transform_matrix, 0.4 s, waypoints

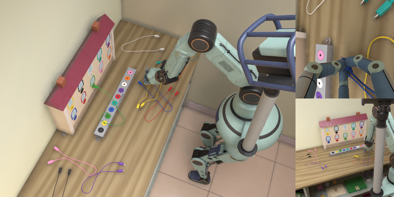R 500 -43 854, 54 -32 -78, -66 41 -63, 3, tips 0 -5 143, 11 3 144, -11 4 144. Base. Camera 181 937 2420, 15 -47 -87, -93 -37 4
matrix: -0.523 -0.657 0.542 0.500 -0.852 0.415 -0.320 -0.043 -0.015 -0.629 -0.777 0.854; gripper: 0.003; thumb: 0.000 -0.005 0.143; index: 0.011 0.003 0.144; middle: -0.011 0.004 0.144
base: 0.000 0.000 0.000

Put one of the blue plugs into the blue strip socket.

matrix: -0.599 -0.681 0.421 0.505 -0.797 0.560 -0.228 -0.014 -0.080 -0.472 -0.878 0.889; gripper: 0.024; thumb: 0.000 0.013 0.130; index: -0.021 -0.011 0.119; middle: 0.020 -0.010 0.119
